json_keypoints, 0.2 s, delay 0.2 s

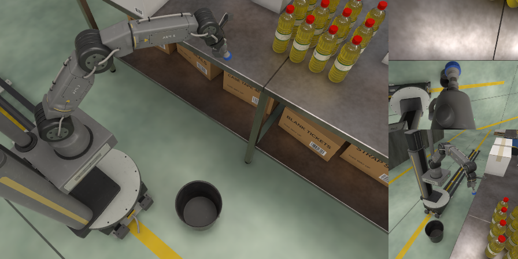R 630 -339 901, 35 -22 -91, 26 -91 32, 0. Base. Camera -15 -753 1779, 33 32 -89, 62 -78 -5
{"arm": {"points": [587.3, -313.3, 1009.8, 627.0, -330.3, 897.4, 632.3, -348.5, 903.8]}, "base": [0.0, 0.0, 0.000]}

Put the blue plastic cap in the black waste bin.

{"arm": {"points": [570.4, -316.0, 1015.0, 610.4, -333.9, 902.8, 615.7, -352.0, 909.4]}}
